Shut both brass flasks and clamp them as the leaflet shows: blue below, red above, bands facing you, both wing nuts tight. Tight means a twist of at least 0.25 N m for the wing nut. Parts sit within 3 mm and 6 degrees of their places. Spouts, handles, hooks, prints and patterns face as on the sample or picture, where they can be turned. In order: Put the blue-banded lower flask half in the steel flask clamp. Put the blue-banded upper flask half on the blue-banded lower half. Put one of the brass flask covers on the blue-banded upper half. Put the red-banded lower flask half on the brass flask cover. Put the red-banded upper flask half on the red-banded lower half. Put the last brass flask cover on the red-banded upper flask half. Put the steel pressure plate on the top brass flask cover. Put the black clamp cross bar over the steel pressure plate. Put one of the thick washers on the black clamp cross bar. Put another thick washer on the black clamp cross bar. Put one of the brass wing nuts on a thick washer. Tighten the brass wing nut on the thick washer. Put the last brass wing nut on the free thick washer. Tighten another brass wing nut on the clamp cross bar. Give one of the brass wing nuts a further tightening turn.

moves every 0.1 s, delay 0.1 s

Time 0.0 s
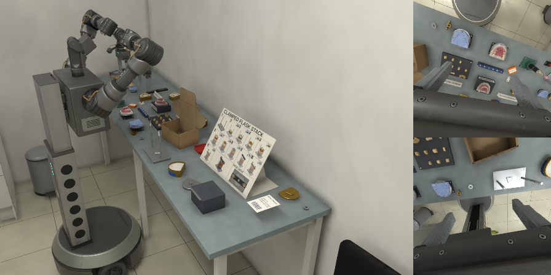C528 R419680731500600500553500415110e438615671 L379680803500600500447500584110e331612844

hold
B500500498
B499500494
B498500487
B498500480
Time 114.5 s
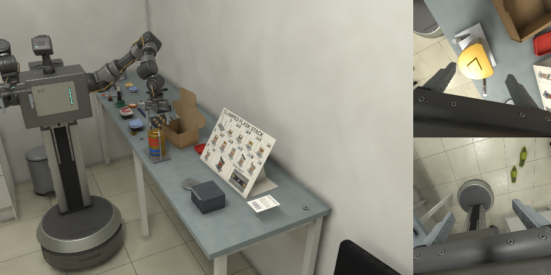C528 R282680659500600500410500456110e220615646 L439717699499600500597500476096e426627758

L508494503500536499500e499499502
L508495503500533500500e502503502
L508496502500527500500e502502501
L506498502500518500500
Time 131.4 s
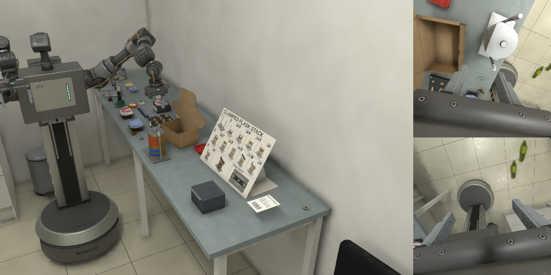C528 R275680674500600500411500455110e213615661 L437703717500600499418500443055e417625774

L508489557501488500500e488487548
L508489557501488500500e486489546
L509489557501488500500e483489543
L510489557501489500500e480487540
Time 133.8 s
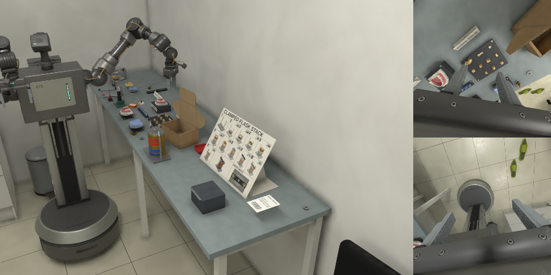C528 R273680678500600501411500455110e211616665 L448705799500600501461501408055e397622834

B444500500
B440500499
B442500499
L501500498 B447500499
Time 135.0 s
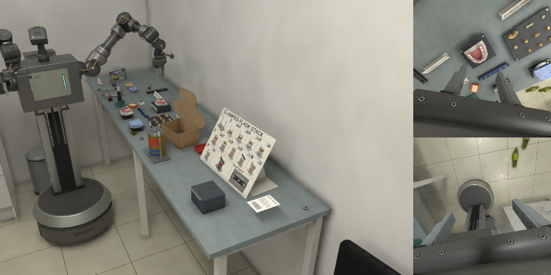C528 R261680717500600501415500448110e198616700 L426704853500600501469501405055e373622881

B484499560
B486499550
B491500534
B496500514
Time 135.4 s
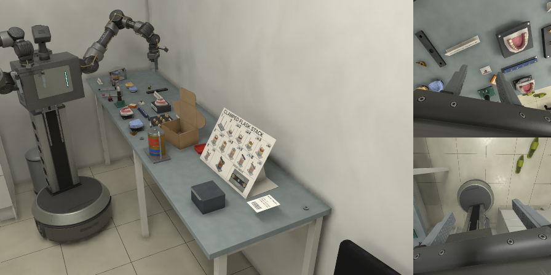C528 R273680726500600500425500434110e216615698 L413705888500600500485500401055e355622906

R499500498 L501499497
hold
hold
hold
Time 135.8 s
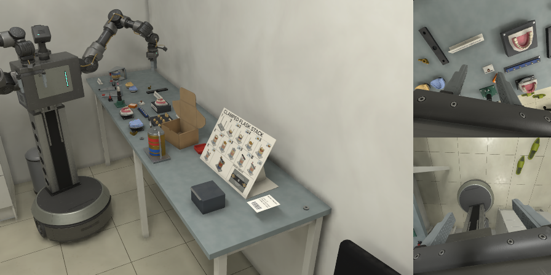C528 R274680726500600500425500433110e218615697 L412704889500600500486500401055e353622909

hold
L498506510500497500500
L498514521500493500500
L497522533500488500500
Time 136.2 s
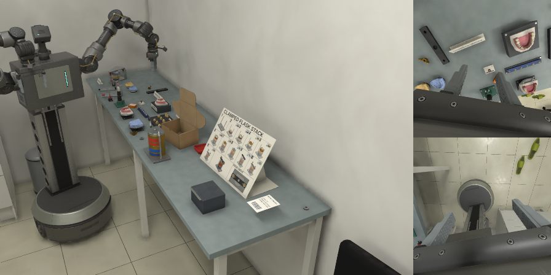C528 R274680726500600500425500433110e218615697 L412706891500600500488500401055e353622910

L496526541500485500500
L495529546500484500500
L495529547500484500500
L495529546500483500500
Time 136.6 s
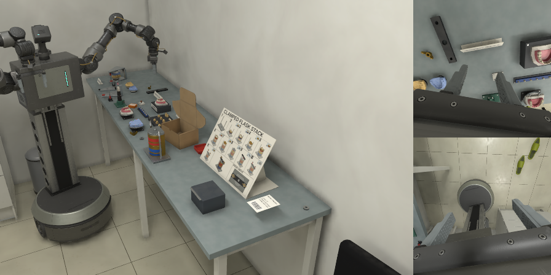C528 R274680726500600500425500433110e218616697 L410717908500600500509500400055e351629917

L495530546501483500500
L495530546501484500500
L495531546501484500500
L496534542500485500500
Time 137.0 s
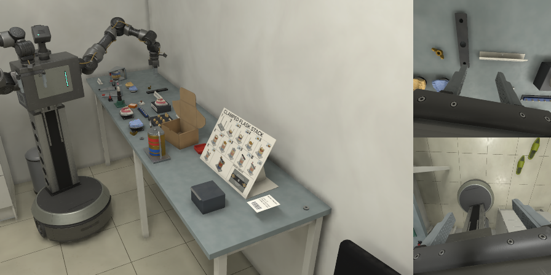C528 R274680726500600500425500433110e218616697 L408729927500600500531500405055e349637924

L496539537500487500500
L497543525501491500500
L499543515501494499500
L500535507
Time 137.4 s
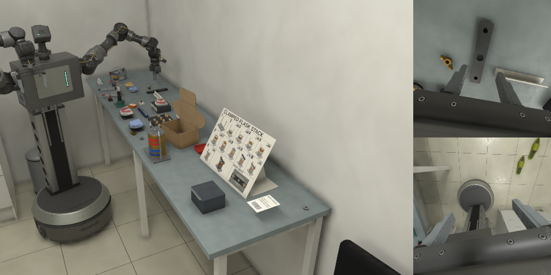C528 R274680726500600500425500433110e218616697 L407745940499600500547500411055e351647928

L500525503
L499513500
hold
hold
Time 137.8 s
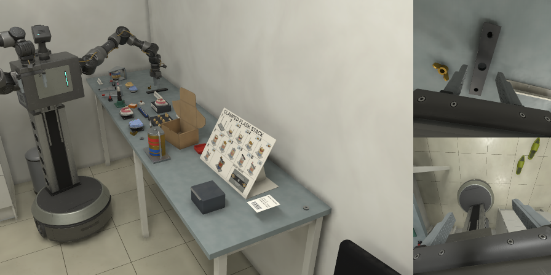C528 R274680726500600500425500433110e218615697 L407755941500600500548500412055e353654930

hold
hold
L500510500
L501520500
L501524500
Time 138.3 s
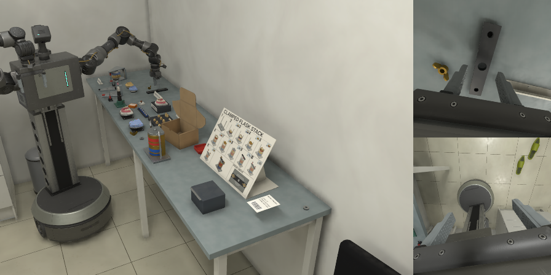C528 R274680726500600500425500433110e218615697 L407756941500600500548500412055e353654930

L501520500
L500511500
hold
hold
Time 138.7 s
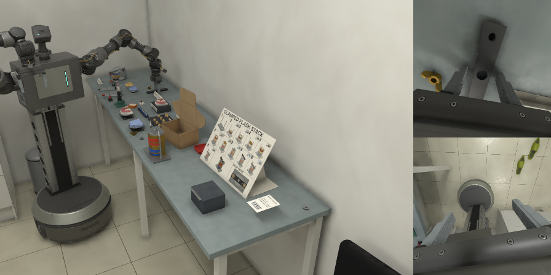C528 R274680726500600500425500433110e218615697 L407764941500600500548500412055e355659931

L500500500500500500462
hold
hold
hold
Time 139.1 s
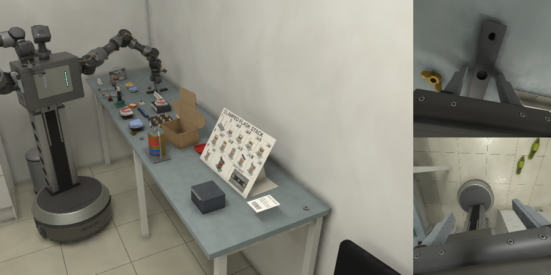C528 R274680726500600500425500433110e218615697 L407764941500600500548500412048e355659930

hold
hold
hold
hold
L499487499
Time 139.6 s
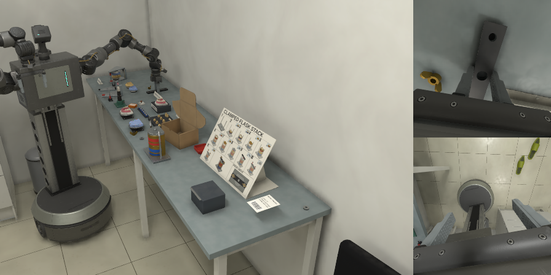C528 R274680726500600500425500433110e218615697 L407764941500600500548500412032e355659930

L499472498
L498456495500501500500e488476498
L496446489500503500500e486472497
L495445479500506500500
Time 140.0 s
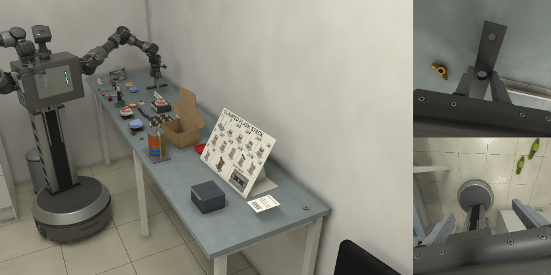C528 R274680726500600500425500433110e218615697 L407752940500600500547500412032e353654930

L493450470500509500500
L491460460500512500500
L490467453500514500500
L489476448500516501500
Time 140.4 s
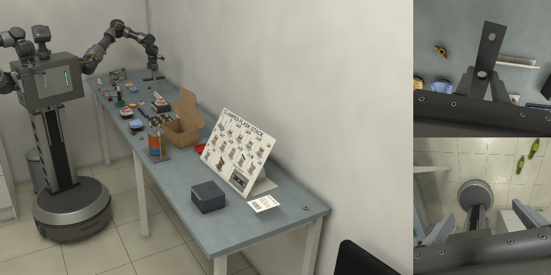C528 R274680726500600500425500433110e218615697 L404734927500600501534500406032e346641928

L488483445499517501500
L487487444499517500500
L487489443499517500500
L487489443500517500500
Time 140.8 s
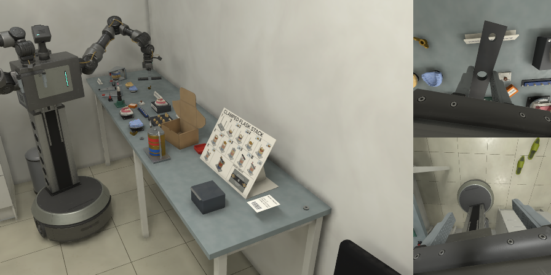C528 R274680726500600500425500433110e218615697 L399727905500600501512501401032e344635925

L487490443500517500500
L487489442499517500500
L487489442499518501500
L487489442499518501500
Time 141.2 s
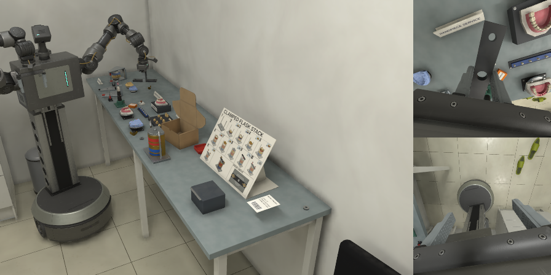C528 R274680726500600500425500433110e218615697 L394723883501600501488501401032e348632921

L487490442499517500500
L488490441499517500500
L487489442499517501500
L487489442499517501500
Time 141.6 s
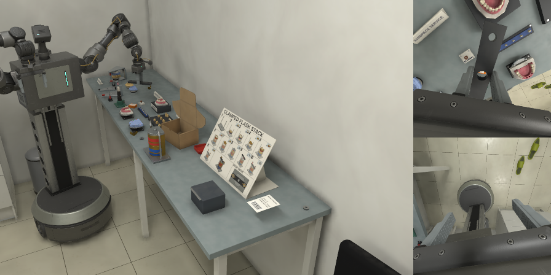C528 R274680726500600500425500433110e218615697 L389719860500600501465501406032e358629912

L487489442499517500500
L487489442499517500500
L487489442499517500500
L487489443499517501500e514483450
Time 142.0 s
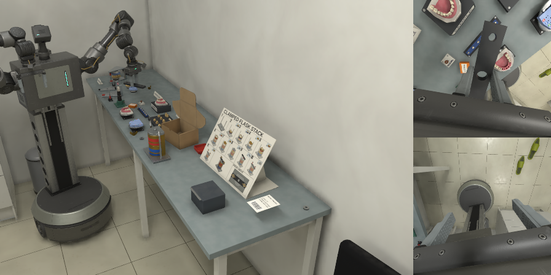C528 R274680726500600500425500433110e218615697 L384715838501600501443501418032e367621896

L488490446499516501500e515490455
L490492455499514501500e514497465
L493494467499510500500e511501475
L496495483499505500500e507502488
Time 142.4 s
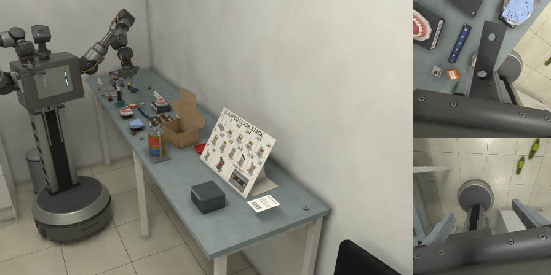C528 R274680726500600500425500433110e218615697 L379712818500600501427501431032e372616877

L498497494e503501497
Le501500501
hold
L500498500
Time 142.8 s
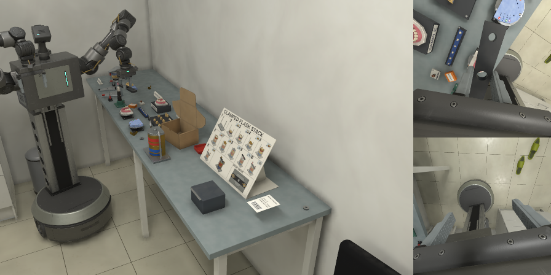C528 R274680726500600500425500433110e218615697 L379712815500600500426500433032e374617874

B501500495
B505500482
L500498499 B510500463
B514499447
